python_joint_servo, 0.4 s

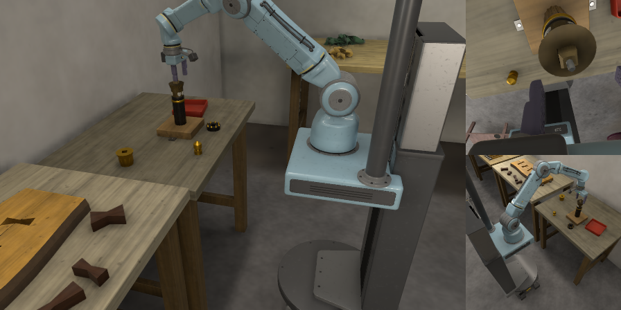R joints -6 43 -29 76 -1 79 -44, 647 -104 1015, -1 0 -100, -5 -100 0, 69. Torso joints 520. Base. Camera 68 1087 1419, 26 -83 -49, -96 -28 -3
arm.servo_j([-0.107, 0.753, -0.509, 1.328, -0.021, 1.380, -0.774])
arm.gripper.move(0.069)
torso.move(0.520)
base.move(0.000, 0.000, 0.000)

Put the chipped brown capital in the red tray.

arm.servo_j([-0.091, 0.821, -0.488, 1.291, 0.015, 1.337, -0.756])
